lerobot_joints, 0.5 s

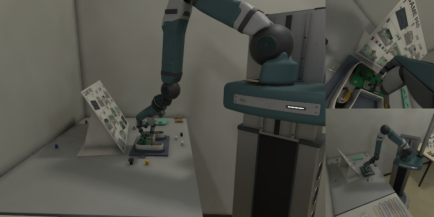R joints 82 48 127 -37 -20, 128 -466 846, -19 -13 -97, 40 -91 4, 10, tips 16 29 124, 15 65 125, 6 44 74. Torso joints 717. Base. Camera 745 254 1178, -69 -69 -23, -71 71 -1
{"j1.pos": 82.0, "j2.pos": 48.4, "j3.pos": 126.9, "j4.pos": -36.6, "j5.pos": -20.0, "grip.pos": 11, "thumb_x.pos": 15.7, "thumb_y.pos": 29.3, "thumb_z.pos": 124.2, "index_x.pos": 15.1, "index_y.pos": 65.3, "index_z.pos": 125.4, "middle_x.pos": 6.2, "middle_y.pos": 43.7, "middle_z.pos": 74.4, "t1.pos": 717.1, "forward.pos": 0.0, "left.pos": 0.0, "turn_left.pos": 0.0}

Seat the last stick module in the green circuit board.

{"j1.pos": 82.0, "j2.pos": 47.1, "j3.pos": 127.5, "j4.pos": -35.9, "j5.pos": -20.0, "grip.pos": 12, "thumb_x.pos": 14.8, "thumb_y.pos": 28.0, "thumb_z.pos": 124.5, "index_x.pos": 14.9, "index_y.pos": 65.7, "index_z.pos": 125.4, "middle_x.pos": 6.1, "middle_y.pos": 43.6, "middle_z.pos": 74.1, "t1.pos": 717.1, "forward.pos": 0.0, "left.pos": 0.0, "turn_left.pos": 0.0}
